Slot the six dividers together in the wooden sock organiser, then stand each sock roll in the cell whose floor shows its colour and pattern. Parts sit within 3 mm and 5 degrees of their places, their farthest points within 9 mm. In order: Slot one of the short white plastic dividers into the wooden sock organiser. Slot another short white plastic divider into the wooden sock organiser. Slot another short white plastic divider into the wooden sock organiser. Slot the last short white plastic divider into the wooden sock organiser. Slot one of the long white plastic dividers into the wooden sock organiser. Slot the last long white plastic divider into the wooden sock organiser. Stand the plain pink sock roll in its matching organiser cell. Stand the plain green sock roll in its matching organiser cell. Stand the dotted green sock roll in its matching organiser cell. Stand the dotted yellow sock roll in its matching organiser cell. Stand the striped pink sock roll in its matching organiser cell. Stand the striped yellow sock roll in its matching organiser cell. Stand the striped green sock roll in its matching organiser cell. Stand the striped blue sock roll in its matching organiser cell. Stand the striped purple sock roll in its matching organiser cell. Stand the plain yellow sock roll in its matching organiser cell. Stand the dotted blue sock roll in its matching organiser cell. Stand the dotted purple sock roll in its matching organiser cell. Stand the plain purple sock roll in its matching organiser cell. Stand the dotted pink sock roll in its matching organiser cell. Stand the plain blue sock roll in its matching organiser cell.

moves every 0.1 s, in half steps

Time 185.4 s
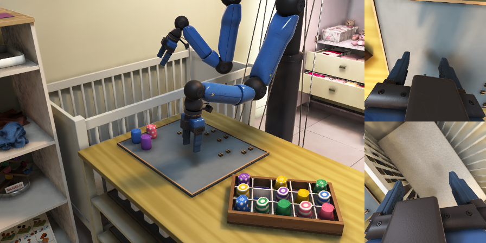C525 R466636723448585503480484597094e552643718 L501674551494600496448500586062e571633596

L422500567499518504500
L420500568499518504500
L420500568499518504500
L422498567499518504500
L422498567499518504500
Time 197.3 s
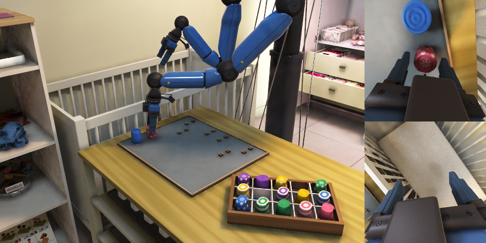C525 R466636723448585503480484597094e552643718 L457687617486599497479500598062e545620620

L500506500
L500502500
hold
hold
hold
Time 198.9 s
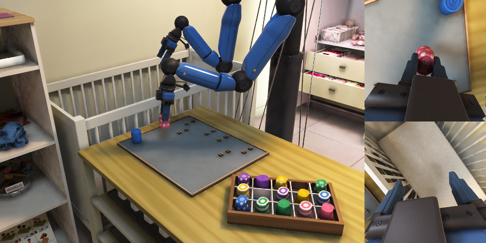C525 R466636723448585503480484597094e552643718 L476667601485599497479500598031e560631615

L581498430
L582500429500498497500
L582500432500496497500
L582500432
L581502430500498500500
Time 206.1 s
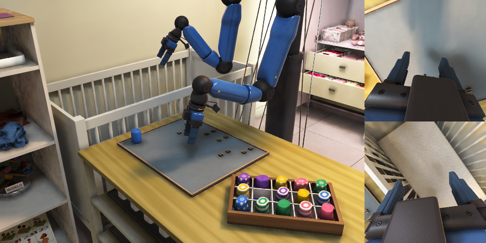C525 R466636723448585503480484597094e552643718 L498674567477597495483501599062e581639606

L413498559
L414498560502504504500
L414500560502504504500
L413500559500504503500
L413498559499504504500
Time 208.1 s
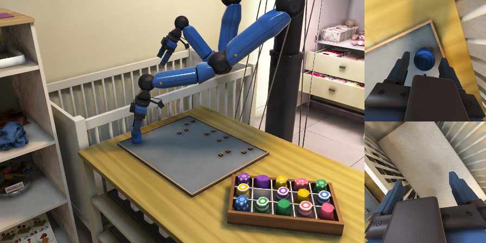C525 R466636723448585503480484597094e552643718 L441684607471596497490500599062e535610615

L501532499500500500469
L501520499
hold
L501500501
hold
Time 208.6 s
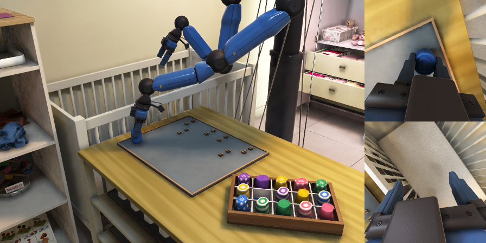C525 R466636723448585503480484597094e552643718 L441688607471596497490500599039e534607615

hold
L500500500
hold
hold
L500486500
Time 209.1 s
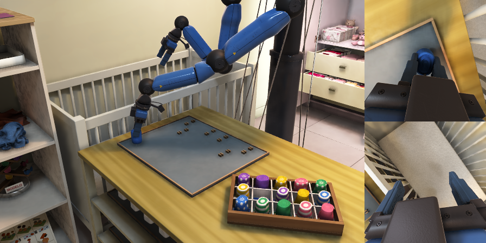C525 R465636723448585503480484597094e552643718 L441688607471596497490500599031e534607615

L501470499
L508446494
L516426485
L536428465
L555440447
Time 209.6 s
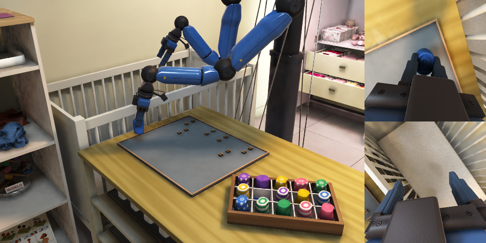C525 R465636723448585503480484597094e552643718 L446671602471596497490500599031e541616614

L567460434
L572476428
L575490428500500500500
L577498426
L577500426
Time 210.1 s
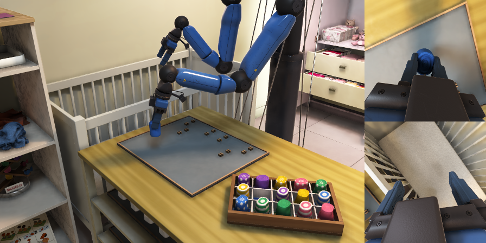C525 R465636723448585503480484597094e552643718 L467667582470595497490500599031e557628607

L575500428
L575500428
L575500428
L574500426
L575502428
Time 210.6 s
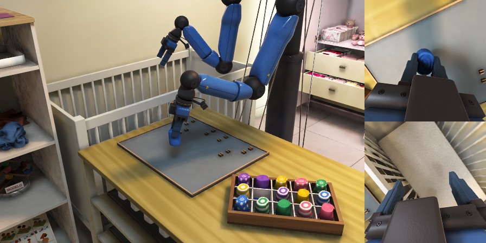C525 R466636723448585503480484597094e552643718 L488667561470595497490500599031e570634601

L575500428
L574500429
L572500428
L575500428
L575498428
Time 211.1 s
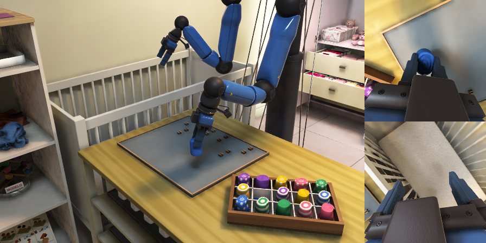C525 R466636723448585503480484597094e552643718 L509667541470595497490500599031e580636596

L575500428
L575500428
L575498428
L574498429
L575500428
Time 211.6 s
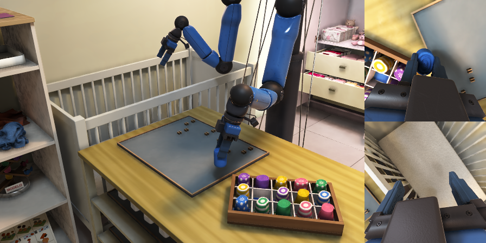C525 R466636723448585503480484597094e552643718 L530667521470595497490500599031e586635589

L575500428
L574500429
L574500429
L575498428
L574500429
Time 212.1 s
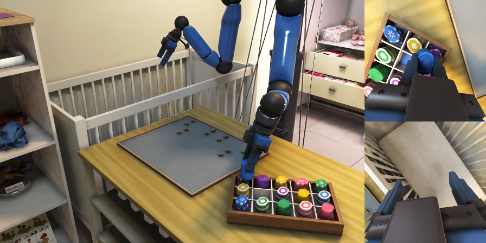C525 R466636723448585503480484597094e552643718 L551667500470595497490500599031e591631577

L567506434
L547522453
L528536474
L512536489
L503530497
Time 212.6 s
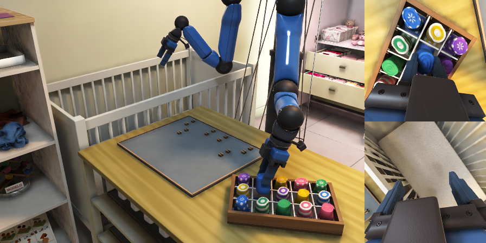C525 R466636723448585503480484597094e552643718 L560674491470595497490500600031e595628570

L499518501
hold
hold
hold
hold
L500512500
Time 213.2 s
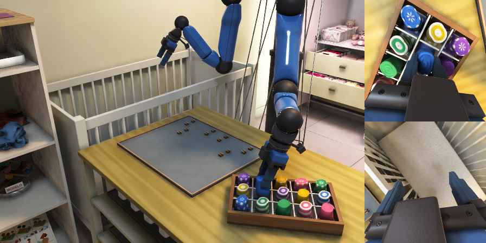C525 R466636723448585503480484597094e552643718 L560676491471596497490500599031e595628571

L499528501
L499538501
L500538500
L500530500
L500518500500500500513
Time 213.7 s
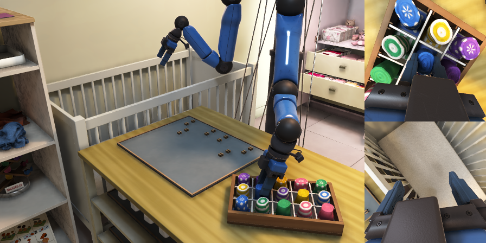C525 R466636723448585503480484597094e552643718 L560685491471596497490500599031e595628571

L500508500
L500504500
hold
hold
hold
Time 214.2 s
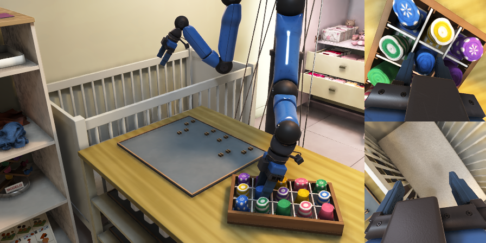C525 R466636723448585503480484597094e552643718 L560687491471596497490500599044e595628571

hold
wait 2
L500484500
L501466501
L500444503
L501428511
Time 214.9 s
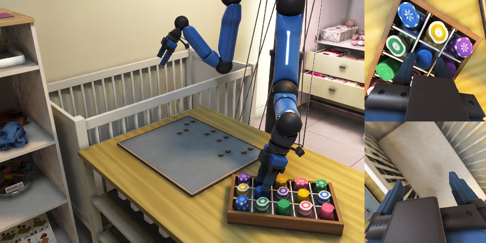C525 R466636723448585503480484597094e552643718 L560677492471596497490500599044e595628571

L500434543
L496454577500500500540
L496476598500500500540
L496492606500500500540
L496500612501500501540
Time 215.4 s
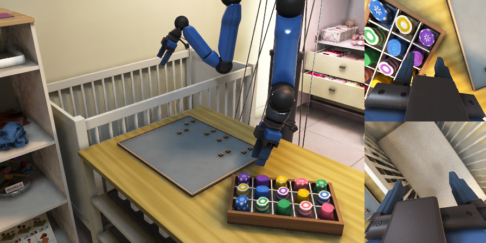C525 R466636723448585503480484597094e552643718 L559668515471596496489501599051e597637588

L496504612503500500540
L496504609503500500536
L495504608
L496506604
L497510594
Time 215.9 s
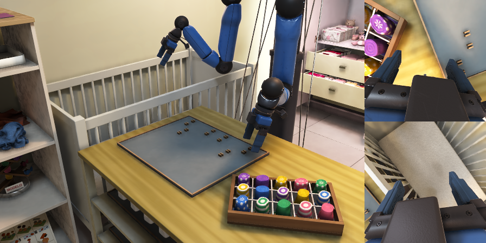C525 R466636723448585503480484597094e552643718 L558669542471596496489500599094e603643613

L498514565
L499514537
L499510516
hold
hold
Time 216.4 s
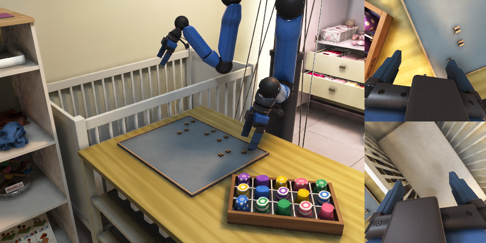C525 R466636723448585503480484597094e552643718 L558671552471596497489500599094e607644622

hold
hold
hold
hold
hold
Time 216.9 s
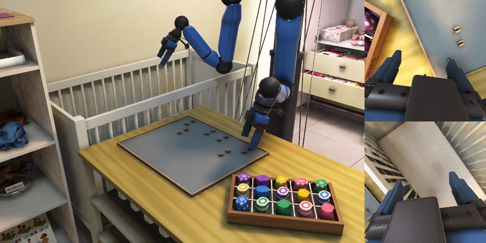C525 R466636723448585503480484597094e552643718 L558671552471596497489500599094e606644621

hold
hold
hold
hold
hold
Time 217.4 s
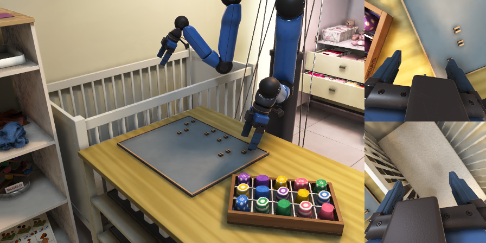C525 R466636723448585503480484597094e552643718 L558671552471596497489500599094e606644621

done
